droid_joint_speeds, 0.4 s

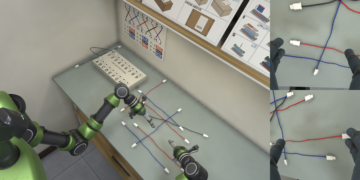R joints 9 17 104 63 -93 104, 621 -151 93, 36 34 -87, -7 -92 -39, 122, tips 0 -70 145, 12 69 146, -12 69 146. L joints 0 23 101 48 -97 117, 624 116 86, 18 -15 -97, 19 -96 19, 122, tips 0 70 146, 12 -69 147, -12 -69 146. Torso joints 519. Base. Camera 98 -423 1218, 43 49 -76, 75 -66 0

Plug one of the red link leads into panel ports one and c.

[-0.19, 0.33, -0.52, -0.32, -0.48, 0.13, 0.03, 0.000, 0.000, 0.000, 0.000, 0.000, 0.000, 0.000, 0.000, 0.000, -0.10, 0.13, -0.35, 0.05, -0.19, -0.10, 0.03, 0.000, 0.000, 0.000, 0.000, 0.000, 0.000, 0.000, 0.000, 0.000, 0.000, 0.000, 0.000, 0.000]
